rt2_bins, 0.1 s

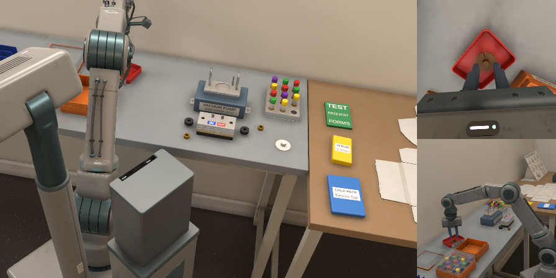R 444 -402 44, -1 0 -100, -90 43 1, 26. Base. Camera -530 353 931, 43 -56 -70, -73 -67 9

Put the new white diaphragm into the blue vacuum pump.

0 118 126 141 128 128 127 188 128 128 128
